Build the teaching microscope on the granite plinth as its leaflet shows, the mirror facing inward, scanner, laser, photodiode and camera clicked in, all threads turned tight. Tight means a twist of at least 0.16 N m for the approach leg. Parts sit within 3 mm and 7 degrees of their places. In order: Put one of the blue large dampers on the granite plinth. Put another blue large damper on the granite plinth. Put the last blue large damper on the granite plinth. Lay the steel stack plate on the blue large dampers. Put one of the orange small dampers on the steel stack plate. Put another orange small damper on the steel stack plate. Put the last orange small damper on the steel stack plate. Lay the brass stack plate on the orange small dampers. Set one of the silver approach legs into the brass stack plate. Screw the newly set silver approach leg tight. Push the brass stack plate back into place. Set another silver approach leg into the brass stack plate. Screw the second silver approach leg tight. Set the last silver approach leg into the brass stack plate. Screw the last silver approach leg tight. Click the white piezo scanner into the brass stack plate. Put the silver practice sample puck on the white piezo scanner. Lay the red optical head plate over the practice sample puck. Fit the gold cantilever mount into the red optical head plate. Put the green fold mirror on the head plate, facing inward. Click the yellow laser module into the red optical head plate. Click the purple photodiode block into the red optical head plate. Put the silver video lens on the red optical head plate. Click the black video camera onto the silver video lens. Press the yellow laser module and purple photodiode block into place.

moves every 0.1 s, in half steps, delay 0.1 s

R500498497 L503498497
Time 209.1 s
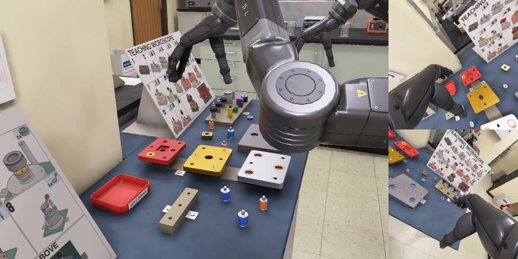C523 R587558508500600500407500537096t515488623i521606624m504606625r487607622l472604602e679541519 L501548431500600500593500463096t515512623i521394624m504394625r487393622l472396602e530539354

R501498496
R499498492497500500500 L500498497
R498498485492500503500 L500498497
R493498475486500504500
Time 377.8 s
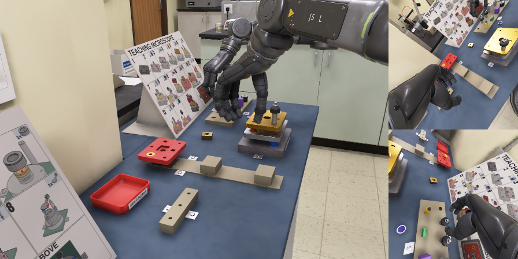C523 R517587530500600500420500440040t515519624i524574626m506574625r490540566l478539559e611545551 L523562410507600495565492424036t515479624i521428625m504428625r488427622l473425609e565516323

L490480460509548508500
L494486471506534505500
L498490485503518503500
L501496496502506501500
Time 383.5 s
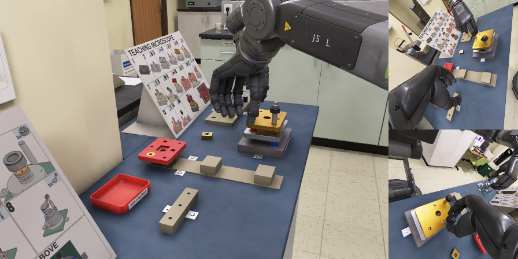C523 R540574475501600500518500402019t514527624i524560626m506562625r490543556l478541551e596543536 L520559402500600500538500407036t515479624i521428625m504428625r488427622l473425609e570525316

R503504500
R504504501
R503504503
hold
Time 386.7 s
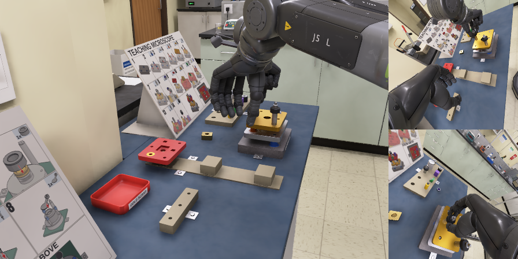C523 R540576476500600501547499588018t515528624i524560626m506562625r490543556l478541551e584515504 L520559402500600500538500407036t515479624i521428625m504428625r488427622l473425609e570525316

Rt500499500i500501500
R503498500499492502500t500498500i500502500m500502500
R502500501499458502500t500498500i500502500m500502500
R500498503500420500500t500497500i500502500m500503500e517472526
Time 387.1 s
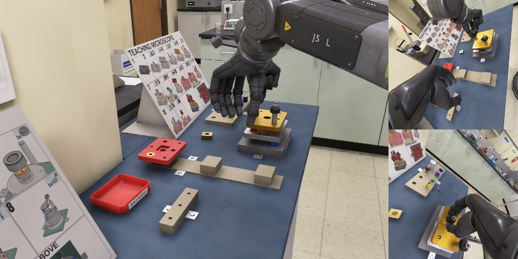C523 R540576475500600500543500590022t515526624i525563627m506563625r490543556l478541551e584514505 L520559402500600500538500407036t515479624i521428625m504428625r488427622l473425609e570525316

R502498501500400500500t500496500i499508499m500506500r500498504l500500502e530446529
R503496503500396500500t500499500i499506499m500505500r500499504l500499503
R503498503500398500500m500503500r500498507l501498506
R502498501499398502500l501498505
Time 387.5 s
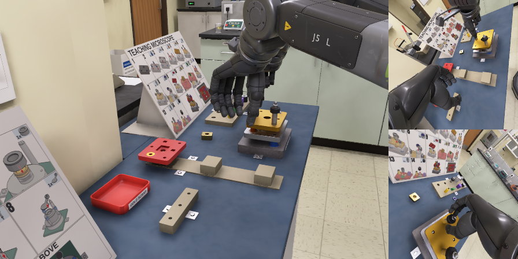C523 R540576475500600500479500598031t515523624i524569626m506569625r490542558l478541553e590506512 L520559402500600500538500407036t515479624i521428625m504428625r488427622l473425609e570525316

R500498500499398502500i500499500r500500504l500500503
R502498501500398500500r500500502l500500502
R503498500500398500500r500500502l500500502e549514577
R503498500499398502500
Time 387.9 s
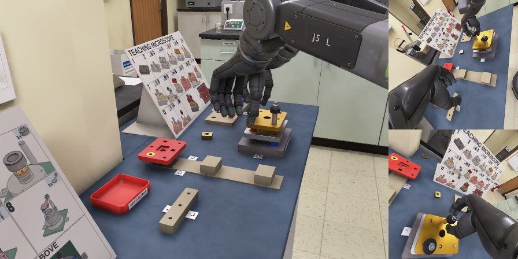C523 R539576475500600501418500557031t515524624i524569626m506570626r490541564l478540557e598506528 L520559402500600500538500407036t515479624i521428625m504428625r488427622l473425609e570525316

R503498500497400500500r500500502
R503498503497402500500r500499501e547530559
R502498501499412502500
R502498501499420502500
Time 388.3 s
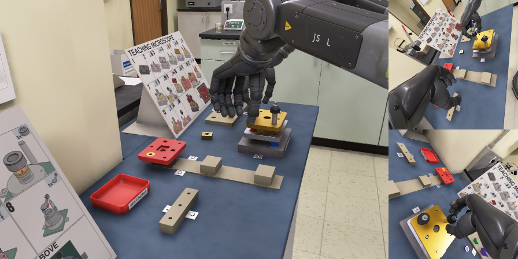C523 R540576475500600500401500486031t515524624i524569626m506570626r490541566l478539559e609512543 L520559402500600500538500407036t515479624i521428625m504428625r488427622l473425609e570525316

R502498501498424499500
R500498503498424499500
R500498503497424500500e487586512
R502498504499420502500e475606502
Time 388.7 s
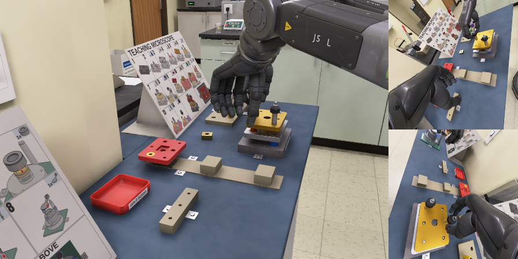C523 R540576475500600500425501434031t515524624i524569626m506570626r490540566l478539559e611520548 L520559402500600500538500407036t515479624i521428625m504428625r488427622l473425609e570525316

R503500505500410500500 L503498503
R503500503500402500500
R503498500500398500500
R506498500500416500500
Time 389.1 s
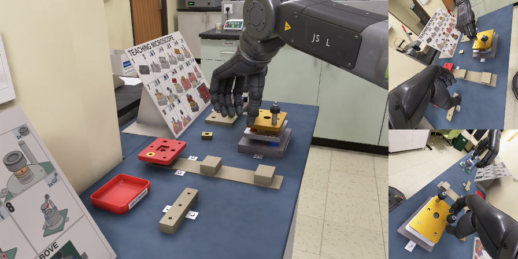C523 R540576476500600500479500402031t515524624i524569626m506570626r490540566l478539559e604537545 L520559402500600500538500407036t515479624i521428625m504428625r488427622l473425609e570525316

R504498501500454500500
R503498503
hold
hold
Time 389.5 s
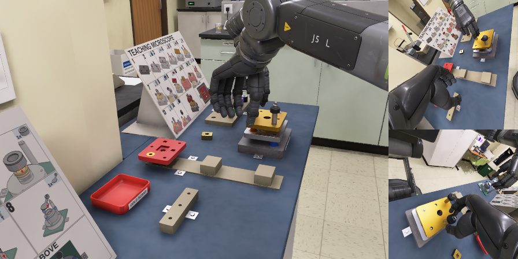C523 R540576475501600499518499402031t515524624i524569626m506570626r490540566l478539559e597539538 L520559402500600500538500407036t515479624i521428625m504428625r488427622l473425609e570525316

hold
hold
hold
R502500501
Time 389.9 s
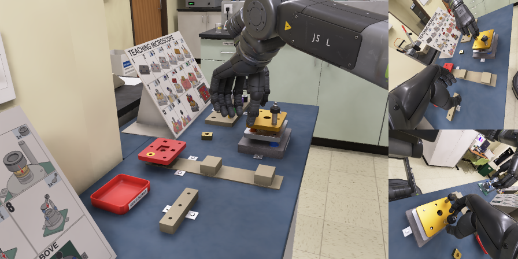C523 R540576475501600500518500402031t515524624i524569626m506570626r490540566l478539559e597539538 L520559402500600500538500407036t515479624i521428625m504428625r488427622l473425609e570525316

hold
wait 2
R504498501500502500500t500505500i500494500m500494500
R504498501500504500500
R504498501t500505500i500494500
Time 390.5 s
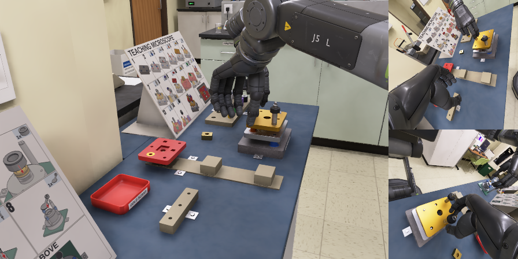C523 R540577475501600500517500402029t515524624i524568626m506569626r490540566l478539559e597539538 L520559402500600500538500407036t515479624i521428625m504428625r488427622l473425609e570525316

Rt500505500i500494500m500494500
Rt501500500i500494500m500499500
Rt501503499i500498499m500498499
Rt501509497i499497498m500496497r500501498l501500499
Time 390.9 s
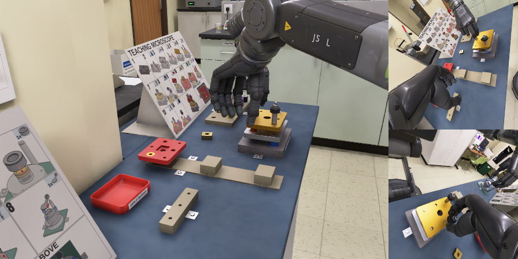C523 R540576475501600500516500401020t515527625i524562626m506564626r490540566l478539559e597539538 L520559402500600500538500407036t515479624i521428625m504428625r488427622l473425609e570525316

R502498501500508500500t501514496i499495498m500494497r500500497l501500497
R502498501502544501500t501511497i499496498m500495498e527488529
R503498500502580501500i499495499r500500497
R503498500499596502500r500500497l501500498e554470550
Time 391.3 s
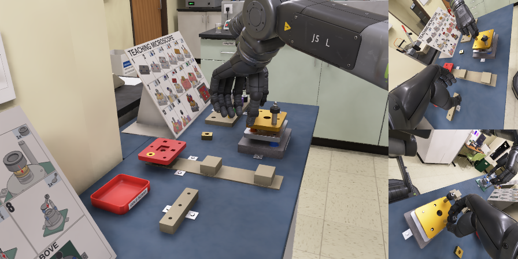C523 R540577475501600501503501400019t515529624i524562625m507564625r490540563l479539557e600538541 L520559402500600500538500407036t515479624i521428625m504428625r488427622l473425609e570525316

R500496500499598502500t501512497i499494498m499493497l501501498e549448538
R500496500499594502500t501513497r500500497l500501498
R501498498499586502500t501514496m499492497l500500498
R500498500499582502500i499494498r500501497l500500498e510440495
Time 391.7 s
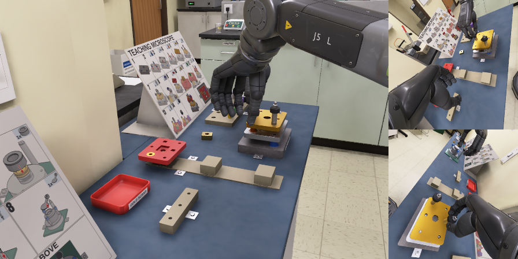C523 R540577475500600501438501422019t515529624i524561625m506564625r490540560l479540554e609529549 L520559402500600500538500407036t515479624i521428625m504428625r488427622l473425609e570524316

R500496500500580500500l500501498
R502496501500580500500e487452475
R502498501500588500500
R499498502500598500500r500501499l500501499
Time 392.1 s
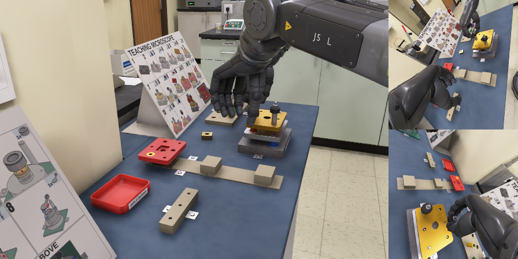C523 R540577475500600500405500469018t514529624i524561625m506564625r490541558l478541552e610518546 L520559402500600500538500407036t515479624i521428625m504428625r488427622l473425609e570524316

R499496502500604500500e447466433
R502496501500604500500
R502496501502604501500r500501499e443480419
R502498501500604500500
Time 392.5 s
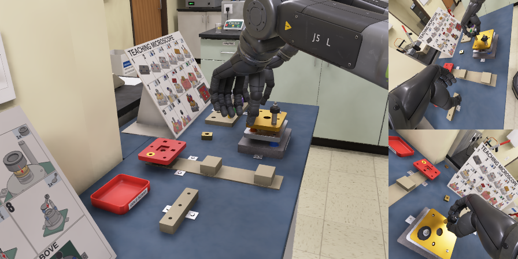C523 R539577475500600500409500541018t514529624i524561625m506564625r490542557l478542551e600512534 L520559402500600500538500407036t515479624i521428625m504428625r488427622l473425609e570525316

R503498503500604500500e452498421
R503496503501604498500
R504498501500604497500e467486416
R503498500498604499500
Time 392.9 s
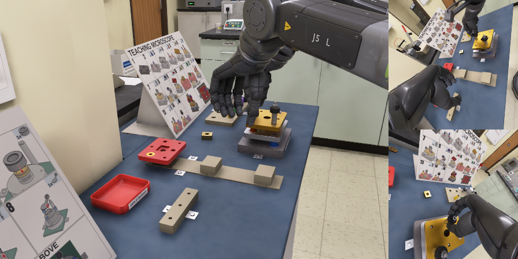C523 R539577475499600500461500592018t514529624i524561625m506564625r490542556l478542551e590512518 L520559402500600500538500407036t515479624i521428625m504428625r488427622l473425609e570525316

R503496500500604500500e468538448
R506496500500600500500e475538459
R504498501500568500500
R504496498500528500500
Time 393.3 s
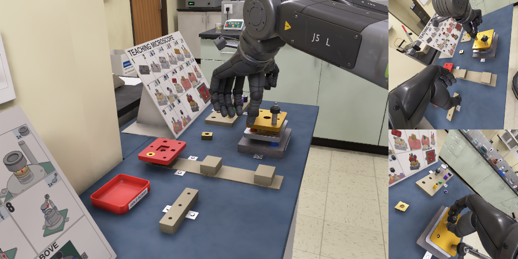C523 R539577475500600500536500593018t515529624i524561625m506564625r490542556l478542551e584515506 L520559402500600500538500407036t515479624i521428625m504428625r488427622l473425609e570525316

hold
hold
R504498501498496499500t502512497m500493498
R503498503498494499500t501505499i499498499m500497499
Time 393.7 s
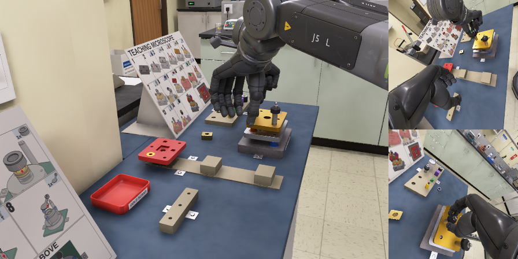C523 R539577475500600501547500588018t515529624i524561625m506564625r490542556l478542551e584516504 L520559402500600500538500407036t515479624i521428625m504428625r488427622l473425609e570525316

Rt499500500i500501500m500501500
R503498500500492500500t499499500i500501500
R503498500500458500500t499498500i500501500m500502500e504502517
R503498500499418502500t499498500i500502500m500502500
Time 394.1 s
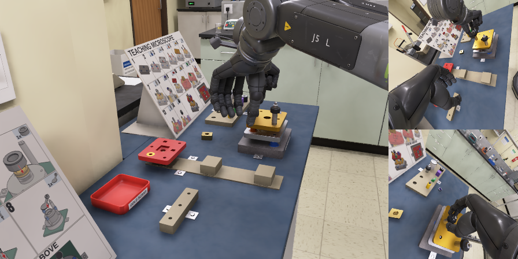C523 R539577475501600500544500590021t515528624i524563625m506565626r490542556l478542551e584516504 L520559402500600500538500407036t515479624i521428625m504428625r488427622l473425609e570525316

R504498501499400502500t500496500i500503500m500504500e523476547
R503496503500398500500t500498500i500503500
R502496501500400500500e534474556
R503498500499400502500i500503500r500500503l501498502
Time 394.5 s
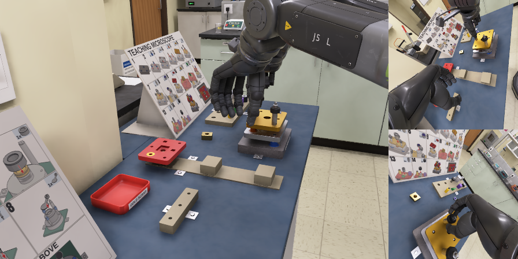C523 R539577475500600500478500598027t515525624i525566625m506569626r490542556l478542551e588512514 L520559402500600500538500407036t515479624i521428625m504428625r488427622l473425609e570524316

R503498500499398502500r500499504l500499503
R504498501500398500500t500499500i499502500r500500505l501498505e549502577
R503498503500396500500r500499504l500499503
R503498503499398502500r499500504l501498503e556522578
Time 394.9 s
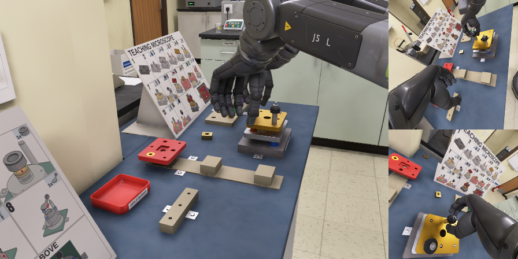C523 R539577475500600500417500556029t515525624i524569625m506569626r490542560l478540554e597510529 L520559402500600500538500407036t515479624i521428625m504428625r488427622l473425609e570525316

R502498501499400502500r500500502l500499503
R504498501498404499500r500500502
R503498503498410499500r500500502e537528543
R502498501497416500500l500500501
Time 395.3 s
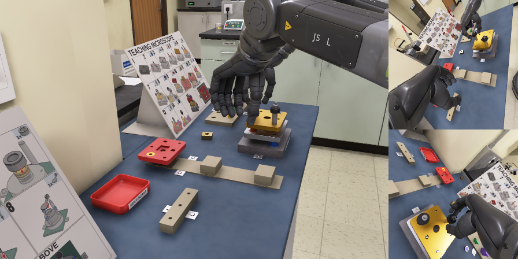C523 R540577475500600501401501486030t514524624i524569625m506569626r490542564l479539558e608516544 L520559402500600500538500407036t515479624i521428625m504428625r488427622l473425609e570525316

R500498503497420500500r500499501
R500498503497422500500r500499501
R500498503499422502500e488572505
R503500503500416500500e474588493
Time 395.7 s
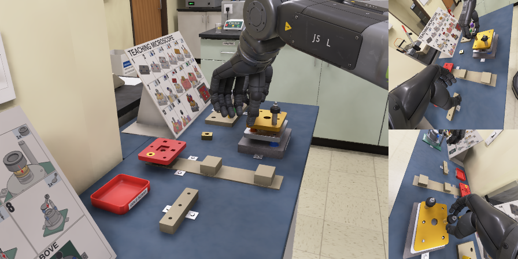C523 R540576475500600500426500432030t514524624i524569625m506569626r490541565l478539559e611523549 L520559402500600500538500407036t515479624i521428625m504428625r488427622l473425609e570525316

R505500504500408500500
R503500503500402500500
R502496501500398500500
R503498500500424500500
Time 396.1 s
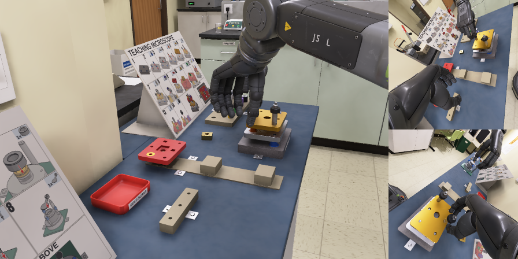C523 R540576475500600500483500401030t514524624i524569625m506569626r490540566l478539559e603538544 L520559402500600500538500407036t515479624i521428625m504428625r488427622l473425609e570525316

R503498500500464500500
hold
hold
hold
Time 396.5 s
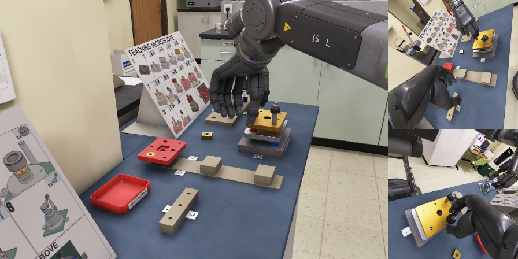C523 R540576475500600500518500402030t514524624i524569625m506569626r490540566l478539559e597540538 L520559402500600500538500407036t515479624i521428625m504428625r488427622l473425609e570525316

R502498501500500500500
Rt501503500i500497500m500496499
R504500501500502500500t501505500i500496500m500494499
R504500501500504500500i500496500m500495500
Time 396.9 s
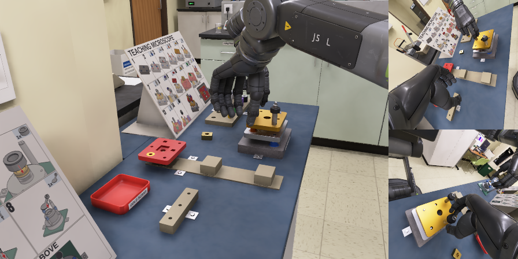C523 R540576475500600500518500402029t515524624i524568625m506569626r490540566l478539559e597540538 L520559402500600500538500407036t515479624i521428625m504428625r488427622l473425609e570525316

R504498501500504500500t500504500i500495500m500496500
R504498501t500499500i500495500m500501500
Ri500495500
Rt500502500i500499500m500499500
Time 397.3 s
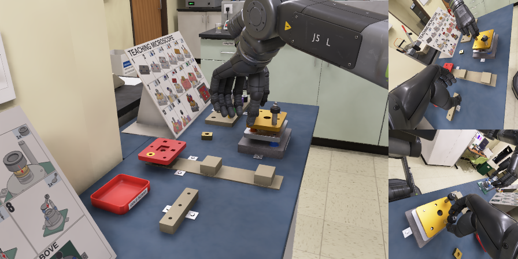C523 R540577475500600500516500401021t515527624i524563625m506564625r490540566l478539559e598540538 L520559402500600500538500407036t515479624i521428625m504428625r488427622l473425609e570525316

Rt501507499i499498499m500496499r500500499
R502498501500510500500t501510498i499497499m500495499r500500497l501501497
R502498501500546500500t501508498e529488531
R502498501502582501500t501508498i500496499r500500497
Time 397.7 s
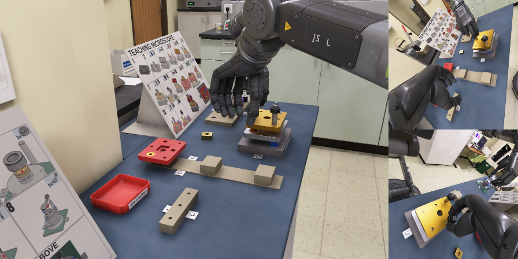C523 R540577475501600500509500400020t515528624i523562625m506564625r490540564l479539558e598540539 L520559402500600500538500407036t515479624i521428625m504428625r488427622l473425609e570525316

R503498500502598501500t501509497m500495498r500500497l501500498
R501498498499598502500t501511497i499494498m500494498l500500498e547454538
R500498500499592502500t501512497m500493497r500500497l500500498
R500498500499586502500t501513497i499494498r500500497l500500498
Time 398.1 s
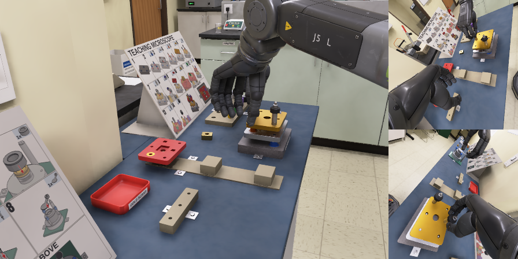C523 R540577475500600500443500418019t515529624i524561625m506564625r490540561l479540555e608533548 L520559402500600500538500407036t515479624i521428625m504428625r488427622l473425609e570525316

R500496500499584502500l500501498e508440494
R500496500499580502500r500501497l500501498
R499498502500580500500e484450473
R500498503500590500500
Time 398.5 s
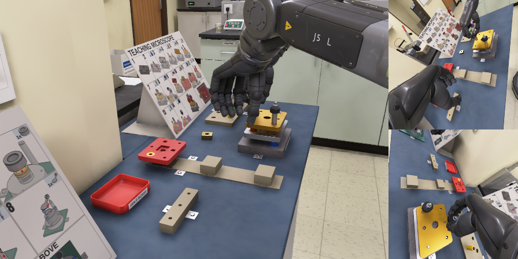C523 R540577475500600500407500464018t515529624i524561625m506564625r490541558l478540552e610522548 L520559402500600500538500407036t515479624i521428625m504428625r488427622l473425609e570525316

R500498503500598500500r500501499l500501499
R500498503500604500500
R500496503500604500500e442474423
R500498503500604500500r499501499
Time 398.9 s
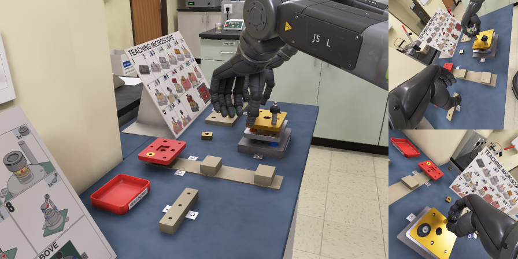C523 R540577475500600500406500534018t515529624i524561625m507564625r490542556l478541551e602515538 L520559402500600500538500407036t515479624i521428625m504428625r488427622l473425609e570525316

R502498501502604501500
R503498503500604500500e452498421
R503498503501602498500e462484416
R504498501501604498500e471472411
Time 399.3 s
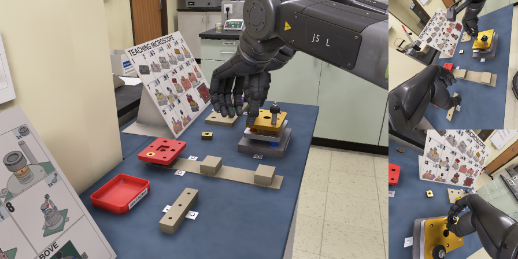C523 R539577475500600500455500589018t514529624i524561625m506564625r490543556l478542551e591513522 L520559402500600500538500407036t515479624i521428625m504428625r488427622l473425609e570525316

R503496500500602500500e470508431
R503496500500602500500
R504498501500598500500e477532459
R504498501500562500500
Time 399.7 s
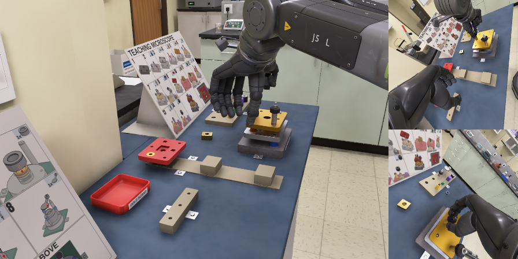C523 R539577475500600500529500596018t514530624i524561625m507564625r490543556l478542551e585514507 L520559402500600500538500407036t515479624i521428625m504428625r488427622l473425609e570525316

R504496498500524500500
Rt502511497i499496499r500501500
Rt503512496i499495498m499492497
Rt502511497i499496499m499494498
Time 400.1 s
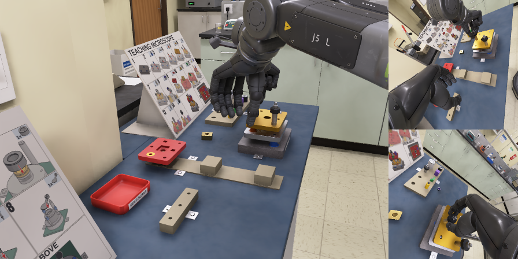C523 R539577475500600500548499588019t515529624i524561625m507564625r490543556l478542551e583516504 L520559402500600500538500407036t515479624i521428625m504428625r488427622l473425609e570525316

R503498500499496502500t500504499i499498499m500498499r500499500
R504498501499494502500t499499500i500499500m501500500r500499500
Rt499498500i500501500m501501500
R503498500500494500500t499498500i500501500m500502500
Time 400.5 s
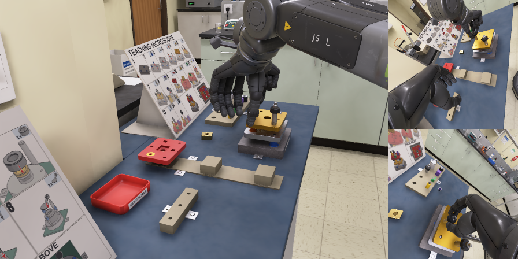C523 R540577475500600500545500589021t516528624i524563625m507565625r490542556l478542551e584516504 L520559402500600500538500407036t515479624i521428625m504428625r488427622l473425609e570525316

R502498501500462500500t499498500i500502500m500503500e504500514
R502498501500422500500t499496500i500503500m500504500
R502496501500402500500t500497500i500503500
R503496503500398500500t500498500m500501500
